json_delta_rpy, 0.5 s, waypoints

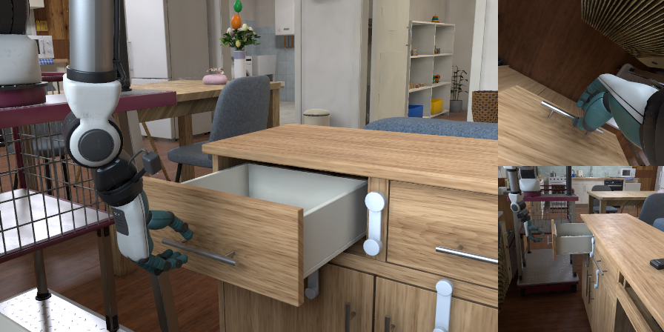R 650 -21 640, 8 88 -47, -4 -47 -88, 23, tips 15 28 124, 21 66 125, 5 66 125, -13 66 121. Camera 1197 -534 944, -60 76 -23, 79 61 -3

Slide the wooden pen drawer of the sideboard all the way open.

{"arm": {"position": {"x": -0.1, "y": -21.1, "z": 35.8}, "rotation": {"roll": 0.0, "pitch": -0.1, "yaw": 0.5}, "grip": 0.96, "thumb": {"thumb_x": 0.9, "thumb_y": -38.9, "thumb_z": -0.8}, "index": {"index_x": 0.0, "index_y": 40.5, "index_z": -1.8}, "middle": {"middle_x": -0.5, "middle_y": 35.2, "middle_z": 1.9}, "ring": {"ring_x": 0.0, "ring_y": 34.6, "ring_z": 1.2}}}
